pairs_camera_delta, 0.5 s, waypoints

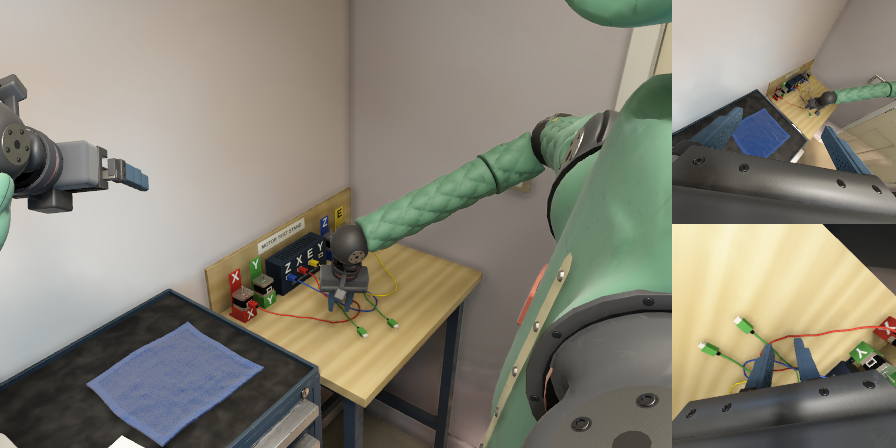R 7 201 1338, -11 75 65, -99 -4 -12, 29. L -307 -48 695, 9 12 99, 99 -9 -7, 110. Base. Camera 887, -1 -88 -47

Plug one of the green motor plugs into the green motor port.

R: position x=+57 y=+8 z=-1 rotation rx=-11.6 ry=-20.8 rz=-22.8 | L: position x=+0 y=+0 z=+0 rotation rx=+0.1 ry=+0.0 rz=+0.0 | base forward=+0 left=+0 turn_left=+0.0
